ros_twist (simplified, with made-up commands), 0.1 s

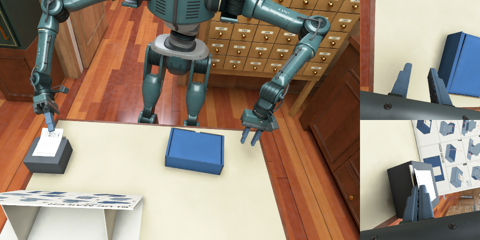R 586 -364 95, 76 53 -39, 41 8 91, 0. L 475 369 120, 26 -9 -96, 6 -99 10, 29. Base. Camera 1065 164 809, -67 -7 -74, -19 98 8

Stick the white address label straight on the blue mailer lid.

right_twist: {linear: {x: -0.006, y: -0.003, z: -0.004}, angular: {x: 0.00, y: 0.00, z: 0.00}}
right_gripper: {position: 0.000}
left_twist: {linear: {x: 0.000, y: 0.000, z: 0.000}, angular: {x: 0.00, y: 0.00, z: 0.00}}
left_gripper: {position: 0.029}
cmd_vel: {linear: {x: 0.000, y: 0.000}, angular: {z: 0.00}}
